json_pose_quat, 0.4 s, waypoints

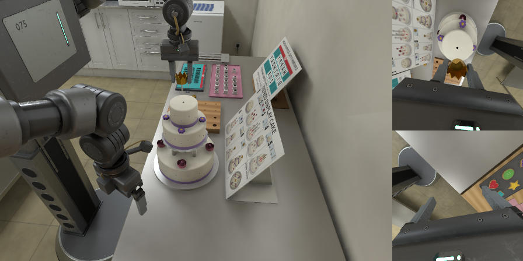R 431 -287 1042, 0 0 -100, 90 -43 0, 110. L 504 75 1196, 0 0 -100, -99 -12 0, 42. Base. Camera 670 -595 1579, -13 74 -66, 98 17 0
{"right": {"position": [0.431, -0.287, 1.042], "rotation": [0.001, 0.844, 0.536, 0.000], "gripper": 0.110}, "left": {"position": [0.504, 0.075, 1.196], "rotation": [0.001, -0.749, 0.663, 0.003], "gripper": 0.042}, "base": [0.000, 0.000, 0.000]}

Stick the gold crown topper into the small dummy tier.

{"right": {"position": [0.432, -0.286, 1.042], "rotation": [0.000, 0.846, 0.533, 0.002]}, "left": {"position": [0.512, 0.056, 1.180], "rotation": [-0.002, -0.746, 0.665, -0.003], "gripper": 0.039}, "base": [0.000, 0.000, 0.001]}
